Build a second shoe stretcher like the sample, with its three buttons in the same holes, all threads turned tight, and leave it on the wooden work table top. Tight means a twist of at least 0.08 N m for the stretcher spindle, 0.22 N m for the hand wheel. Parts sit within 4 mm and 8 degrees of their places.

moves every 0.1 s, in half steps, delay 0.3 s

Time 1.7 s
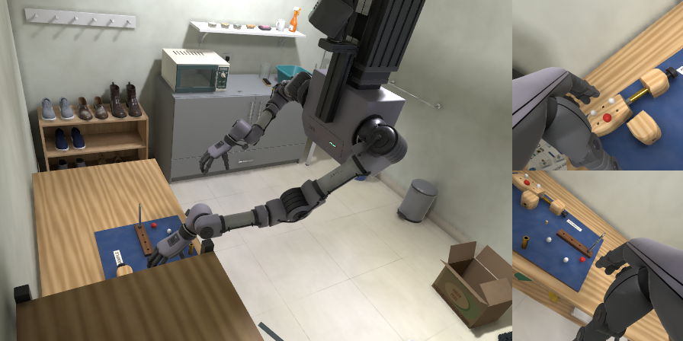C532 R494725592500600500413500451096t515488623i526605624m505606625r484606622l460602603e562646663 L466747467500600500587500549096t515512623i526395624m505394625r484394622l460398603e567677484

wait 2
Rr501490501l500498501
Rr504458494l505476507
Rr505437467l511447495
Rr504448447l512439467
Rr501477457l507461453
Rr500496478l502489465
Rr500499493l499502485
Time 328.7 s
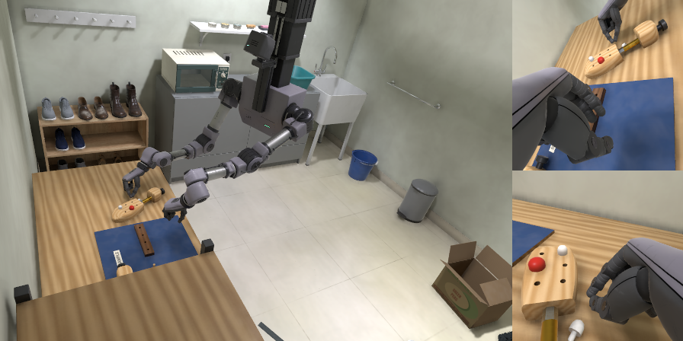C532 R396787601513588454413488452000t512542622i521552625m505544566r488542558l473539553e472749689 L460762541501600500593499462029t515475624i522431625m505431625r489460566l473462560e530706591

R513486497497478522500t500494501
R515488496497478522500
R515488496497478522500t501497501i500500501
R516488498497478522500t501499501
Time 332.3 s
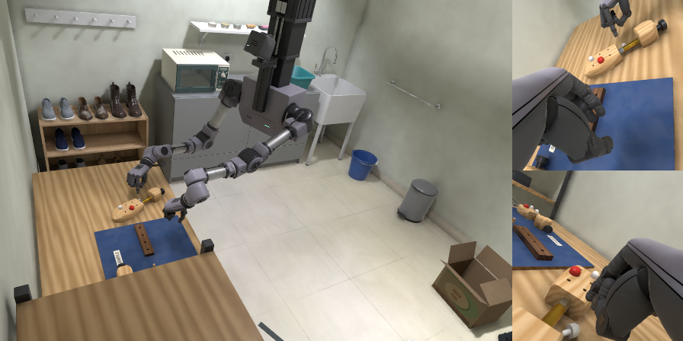C532 R403781601500584446468449420000t521544580i520547624m505544575r489540566l473537559e467750702 L460762541501600500593499462029t515475624i522431625m505431625r489460566l473462560e530706591

R501514504492476503500i500502501
R503524500494486502500
R502530493
R506532491
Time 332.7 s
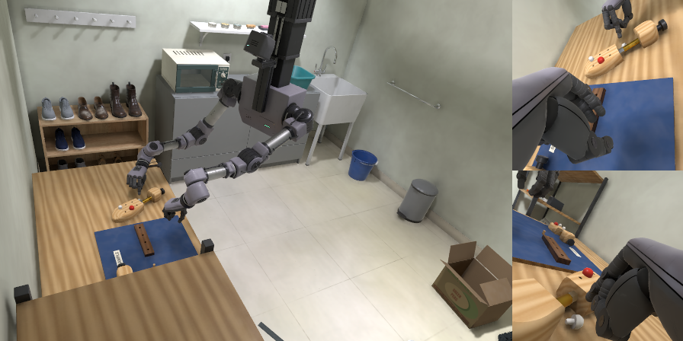C532 R404785602509581442489443418000t521544580i520545624m505544575r489540566l473537559e458746703 L460762541501600500593499462029t515475624i522431625m505431625r489460566l473462560e530707591

R503528490
R500522493
R499518496
R500516497
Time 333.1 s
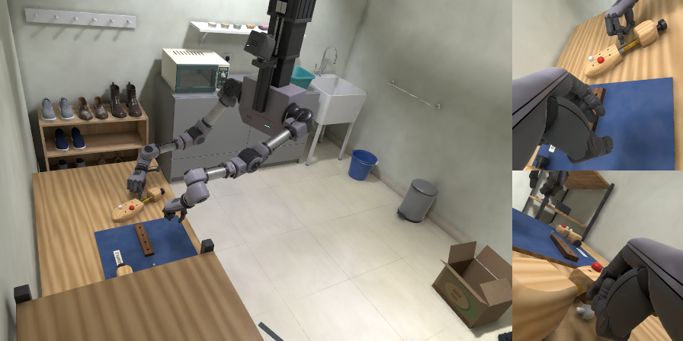C532 R404791600510580441491442419000t521544580i520547624m505544575r489540566l473537559e457745700 L460762541501600500593499462029t515475624i522431625m505431625r489460566l473462560e530706591

R500514500
R496506505
R496502511
R497502515
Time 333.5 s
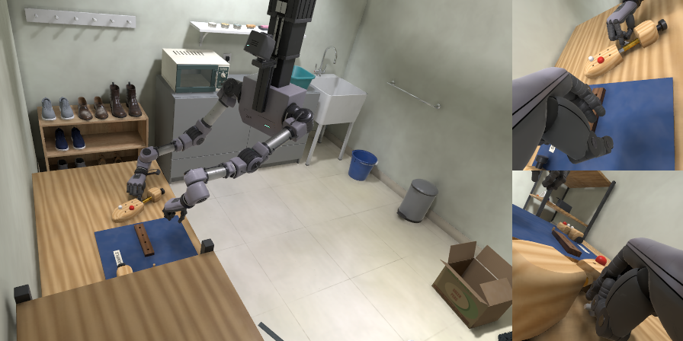C532 R404795600510580441491442419000t521544580i520547625m505544575r489540566l473537559e457744697 L460762541501600500593499462029t515475624i522431625m505431625r489460566l473462560e530706591

R497502515
R495500514
R496498511
R496500511
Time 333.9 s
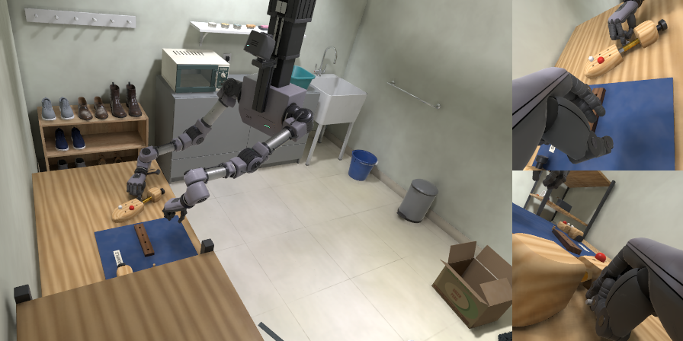C532 R403795603510580441491442419000t521544580i520547625m505544575r489540566l473537559e456744700 L460762541501600500593499462029t515475624i522431625m505431625r489460566l473462560e530706591

R497502512
R495500514
R495500514
R495500514
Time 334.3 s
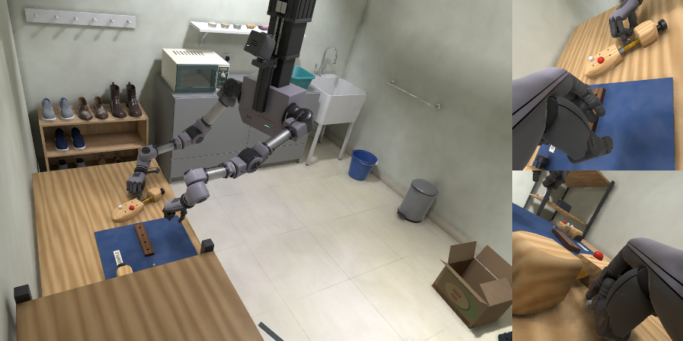C532 R402795605510580441491442419000t521544580i520547625m505544575r489540566l473537559e456744702 L460762541501600500593499462029t515475624i522431625m505431625r489460566l473462560e530706591

R496500511
hold
hold
hold
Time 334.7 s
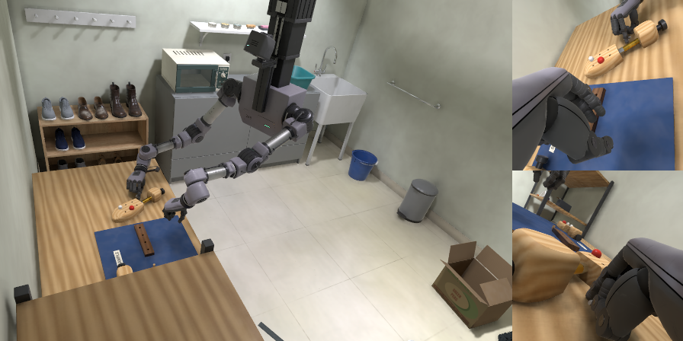C532 R401795608510580441491442419000t521544580i520547625m505544575r489540566l473537559e455744704 L460762541501600500593499462029t515475624i522431625m505431625r489460566l473462560e530706591

R494498499
R489496499
R487496500
R490500507
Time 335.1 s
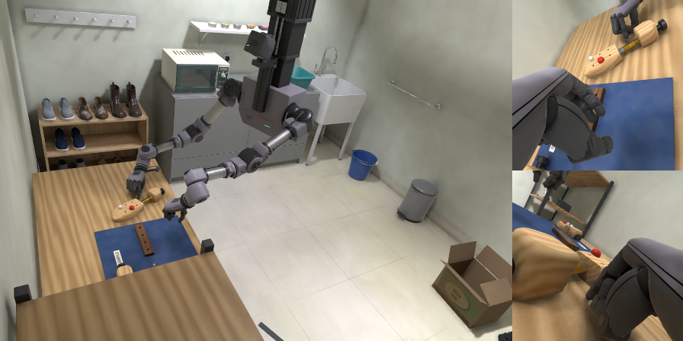C532 R401795608510580441491442419000t521544580i520547625m505544575r489540566l473537559e455744704 L460762541501600500593499462029t515475624i522431625m505431625r489460566l473462560e530706591

R494500512
R495500514
R494500512
R496500511
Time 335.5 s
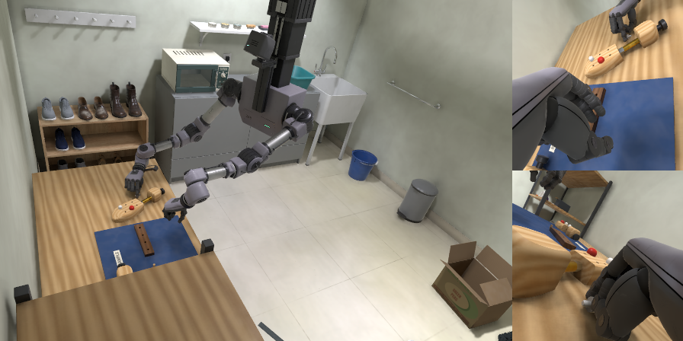C532 R399794609510580441491442419000t521544580i520547625m505544575r489540566l473537559e453743704 L460762541501600500593499462029t515475624i522431625m505431625r489460566l473462560e530706591

R496500511
R494500512
R496496511
R498490507
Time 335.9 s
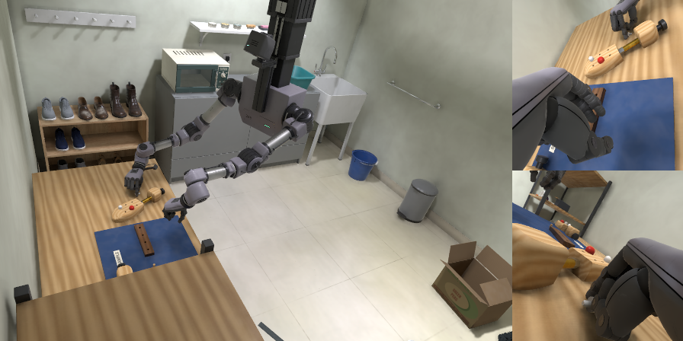C532 R398794612510580441491442419000t521544580i520547625m505544575r489540566l473537559e452742706 L460762541501600500593499462029t515475624i522431625m505431625r489460566l473462560e530706591

R500478500503502500500
R500466497507508500500
R503452498512518499500
R503442498516524501500
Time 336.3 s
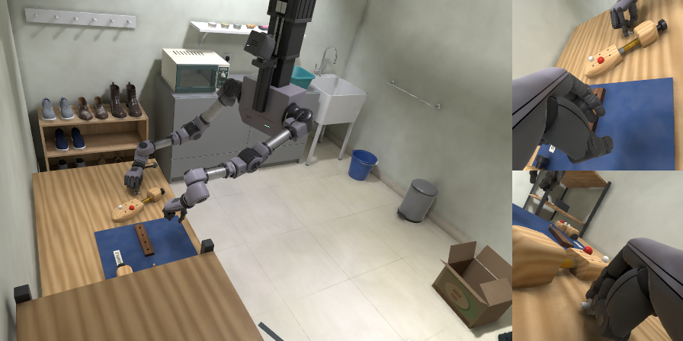C532 R397792613509581442491443418000t521544580i520547625m505544575r489540566l473537559e453743708 L460762541501600500593499462029t515475624i522431625m505431625r489460566l473462560e530706591

R503444498516524501500
R500450497513522500500
R499470498
R500492500501504502500
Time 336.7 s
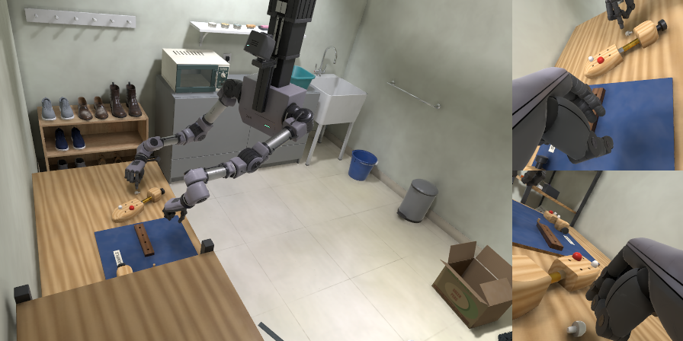C532 R397781613501587450478452415000t521544580i520547625m505544575r489540566l473537559e459747713 L460762541501600500593499462029t515475624i522431625m505431625r489460566l473462560e530706591

hold
hold
hold
Rt500500507i501509502
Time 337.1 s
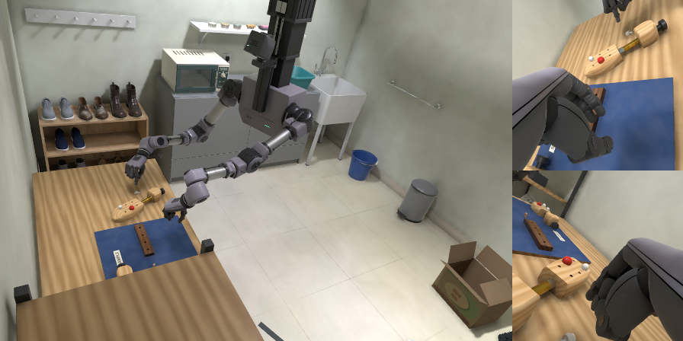C532 R397777613498588453473454415000t521544580i520547625m505544575r489540566l473537559e461748713 L459762541501600500593499462029t515475624i522431625m505431625r489460566l473462560e530706591

Rt498493528i502523505
Rt496469542i504543503
Rt495451535i505550498
Rt496452516
Rt498473502i502521496
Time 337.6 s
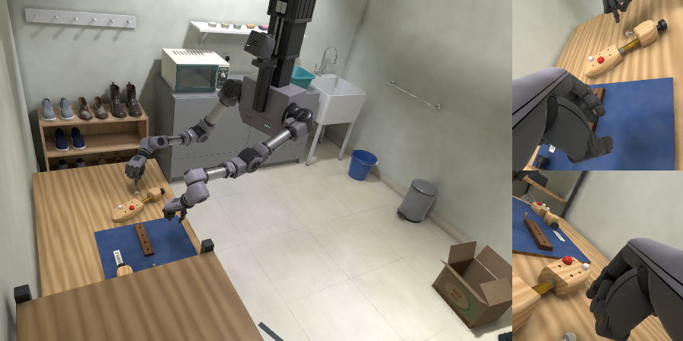C532 R397777613498588453473454415000t520542598i522560628m505544575r489540566l473537559e461748713 L460762541501600500593499462029t515475624i522431625m505431625r489460566l473462560e530706591

Rt500489498
Rt500495499
hold
hold
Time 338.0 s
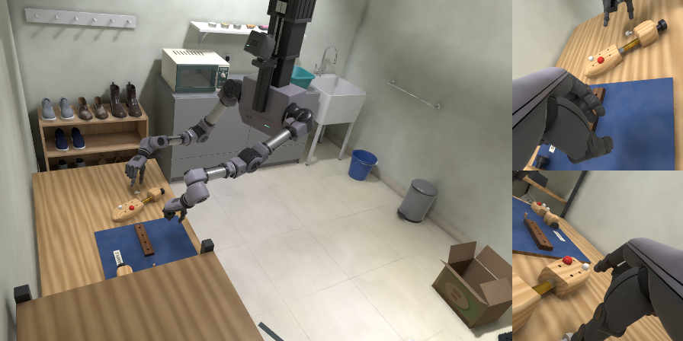C532 R397777613498588453473454415066t515491624i526602626m505544575r489540566l473537559e461748713 L460762541501600500593499462029t515475624i522431625m505431625r489460566l473462560e530706591

R501502512510494490500t500503501i500495501
R503504523520486480500t500507502i499492501
R499502531526482475500t500510502i499489501
R501504534530480470500t500511500i499490500
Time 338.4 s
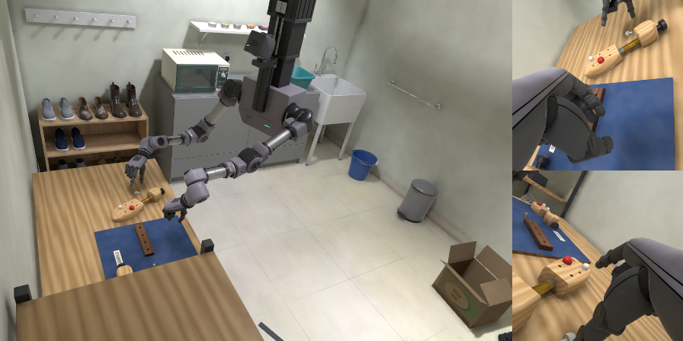C532 R398777614501589455473457414070t515488623i526603625m505544575r489540566l473537559e460747713 L460762541501600500593499462029t515475624i522431625m505431625r489460566l473462560e530706591

R504506538533478467500t500510500i499490500
R504506538533476467500t500509500i499490500
R504506538533476467500t500509500i499489500
R505508536533478467500t500510500i499489500
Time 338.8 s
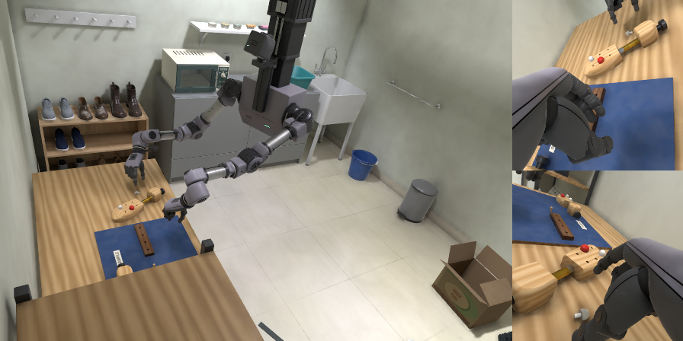C532 R399779622526594477480482404050t515501625i524590626m505544575r489540566l473537559e451741709 L460762541501600500593499462029t515475624i522431625m505431625r489460566l473462560e530707591

R505508529528482474500t500509500i499489500
R503504520520486480500t500509500i499489500
R504502512511492489500t500508500i500495500
Rt500508500i500495500
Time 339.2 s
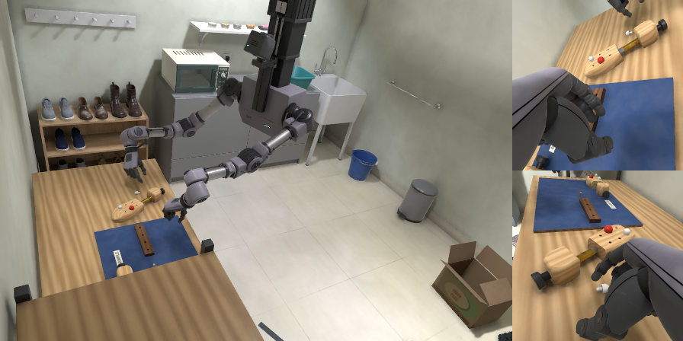C532 R401780631549587504495507400033t515512625i523576626m505544575r489540566l473537559e443734699 L459762541501600500593499462029t515475624i522431625m505431625r489460566l473462560e530707592

R501502502t500501500
Rt500502499i500493499m500500499r500500499l500500499
Ri500499500r500500499l500501500
Rr500499500l500500501
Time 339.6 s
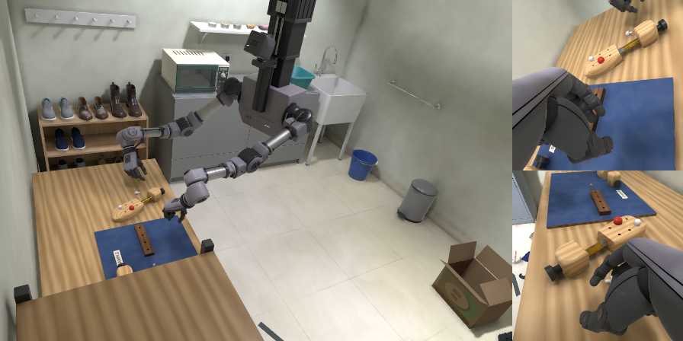C532 R401780633553584510499513401020t515521625i522569626m505544575r489540566l473537559e441732695 L460762541501600500593499462029t515475624i522431625m505431625r489460566l473462560e530706592

Rt500505499i500498499r500500499l500501500 B500495505
Rt499502500i500501500m500500501r500500501l500499500 B501483518
Rt500500501i500499500 B503469536
Rt500503500i500497499m500500499r500500499l500500499 B504457550
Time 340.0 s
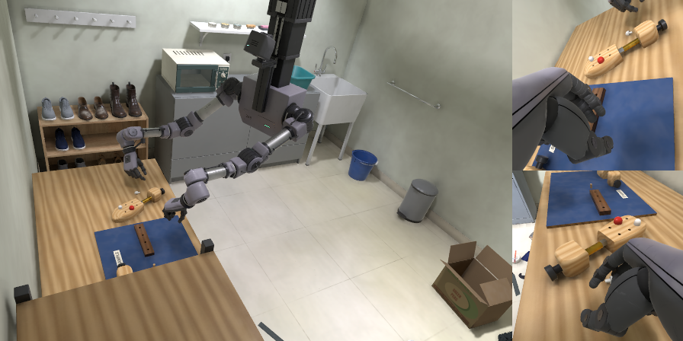C532 R401781633553584510499513401018t516522624i522566626m505544574r489540566l473538560e441732695 L460762541501600500593499463029t515475624i522431625m505431625r489460566l473462560e530706592

Rt500501500i500502500m500499500r500501500l500501500 B505451556
Rm500499500r500500501 B504454553
Rm500500501r500500501l500500501 B503465540
B502480523
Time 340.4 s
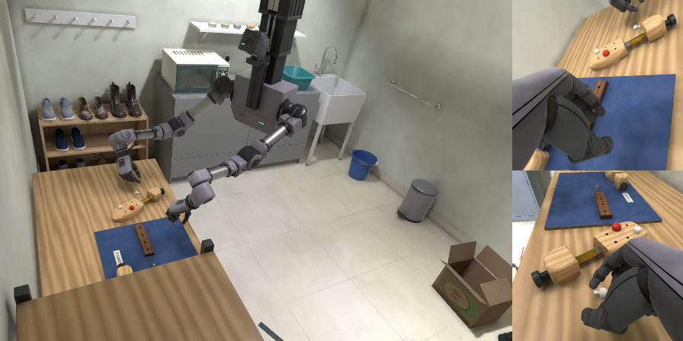C532 R395780621551584518513513402014t515525624i522564625m505544574r489540565l473538559e426732689 L466762539501600500597499476029t515475624i522431625m505431625r489460566l473462560e528707598

hold
hold
hold
hold
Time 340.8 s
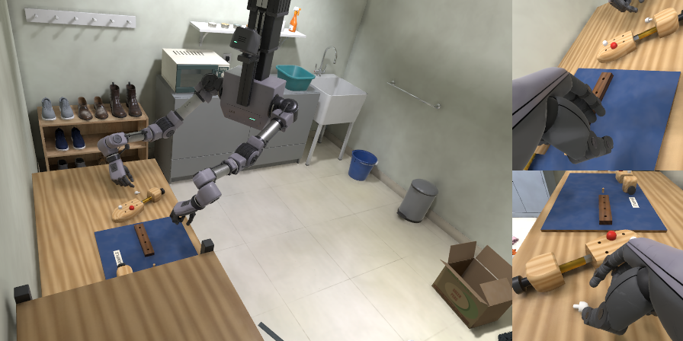C532 R391780614549584522521513403016t515524624i522568625m505543575r489540566l473538560e417732684 L469762538500600500599500484029t515475624i522431625m505431625r489460566l473462560e526707602

hold
hold
R500500500
hold
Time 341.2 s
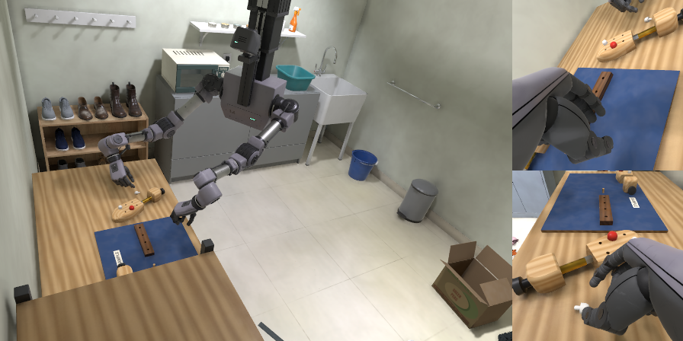C532 R392780614549584521521513403016t515524624i522568625m505544575r489540566l473538560e418732684 L469762538501600500599499483029t515475624i522431625m505431625r489460566l473462560e527706602

hold
R504524500
R508548498501498502500
R513550499
R511534499
R508526503
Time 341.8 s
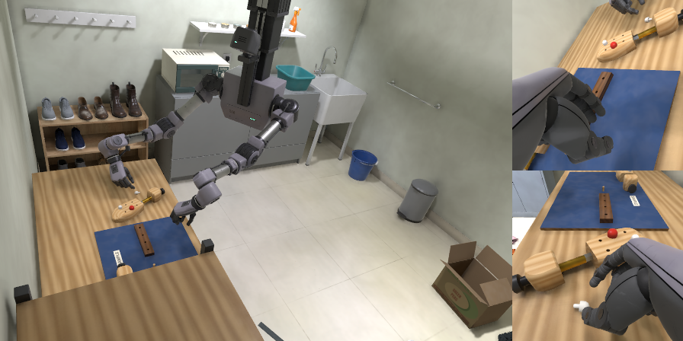C532 R393786615549584522521513403016t515524624i522568625m505544575r489540566l473538560e419732683 L469762538501600500599499483029t515475624i522431625m505431625r489460566l473462560e526706602

R509522505
R511520506
R511518504
R505510502
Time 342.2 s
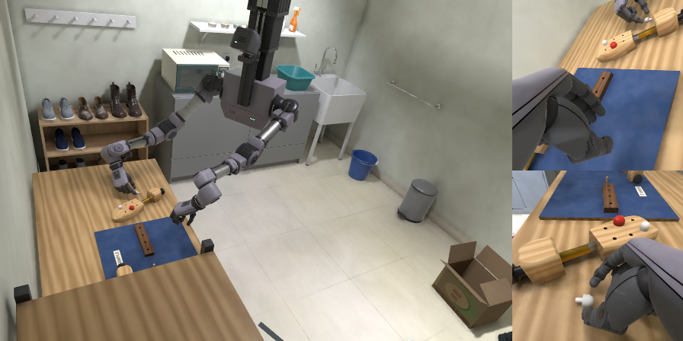C532 R395792615549584522522513403016t515524624i522568625m505544575r489540566l473538560e421733682 L469762538501600500599499483029t515475624i522431625m505431625r489460566l473462560e526706602

R501504502
hold
hold
R500500500t500501500i500499500
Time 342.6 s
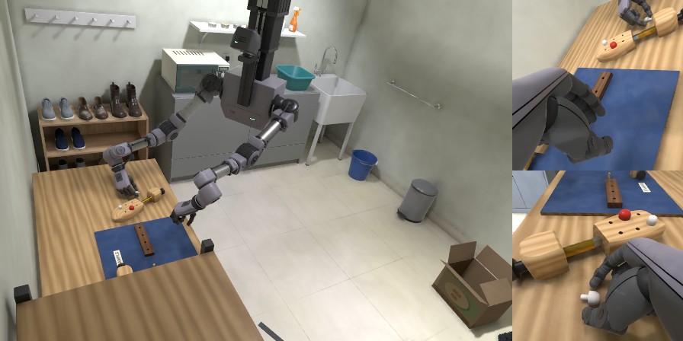C532 R396795615549585522521513403016t515524624i522568625m505544575r489540566l473538560e422735683 L469762538501600500599499483029t515475624i522431625m505431625r489460566l473462560e526706602

Rt500504500i500496500
R499500498
Rt500504500i500496500
Rt500503500i500496500
Rt500503500i500496500
Rt500503500i500495500
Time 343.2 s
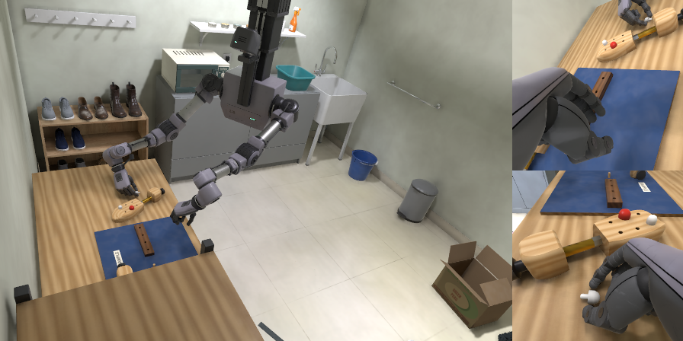C532 R396795615549585522521513403011t515528624i522565625m505544575r489540566l473538560e422734682 L469762538501600500599499483029t515475624i522431625m505431625r489460566l473462560e526706602

Rt500503500i500495500
Rt500499500i500499500
Rt500504499i499496498m500500499r500500499l500500499
Rt501508498i500492497m500500497r500500497l500500497
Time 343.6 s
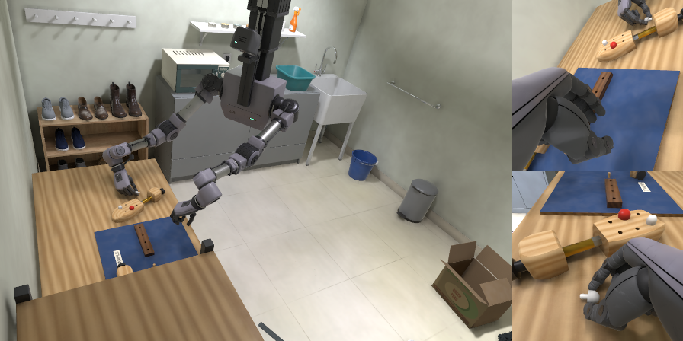C532 R396795615549585522521513403006t515531624i522561626m505544575r489540566l473538560e422734682 L469762538501600500599499483029t515475624i522431625m505431625r489460566l473462560e526706602

hold
Rt501509498m500500497r500500497
Rm500500497r500500497l500500498
Rm500500497l500500498
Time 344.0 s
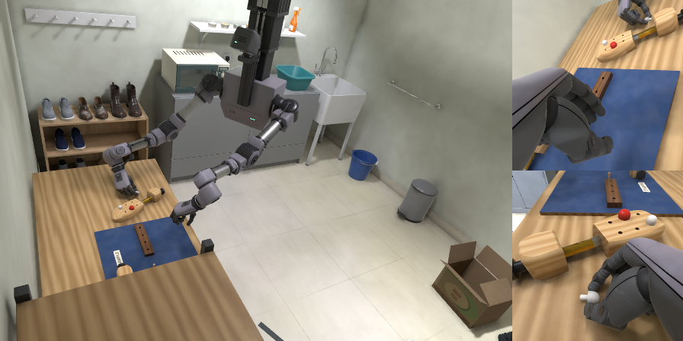C532 R396795615549585522521513403005t515531624i522559625m505544573r489540564l473538558e422734682 L469762538501600500599499483029t515475624i522431625m505431625r489460566l473462560e526706602

Rt502508498m500500497r500500497l500500498
Rm500500497r500500497l500500498
hold
Rm500500497r500501497l500501498
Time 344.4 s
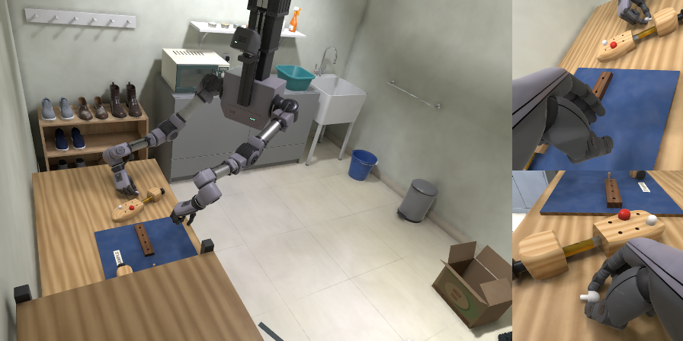C532 R396795615549585522521513403005t514532624i522559625m505544569r489540561l473538555e422734682 L469762538501600500599499483029t515475624i522431625m505431625r489460566l473462560e526706602

hold
Rm500500497l500501498
R500498500m500501498r500501499 L502500504
R500492500 L508500518500506500500
R499486503m500501499r500502499l500501499 L517500536500510500500
